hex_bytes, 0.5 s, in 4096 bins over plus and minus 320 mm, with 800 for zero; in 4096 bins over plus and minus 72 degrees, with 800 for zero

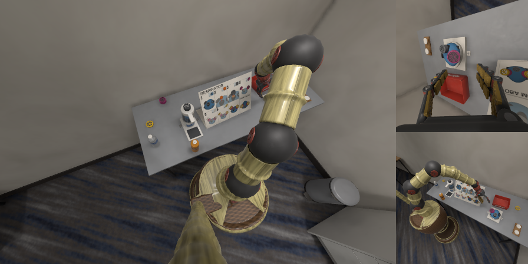R 496 752 668, 51 84 20, -77 55 -34, 80. Base. Camera 935, 0 91 41, 100 0 0

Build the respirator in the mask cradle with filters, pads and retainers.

71299348676D7FB738654800800800
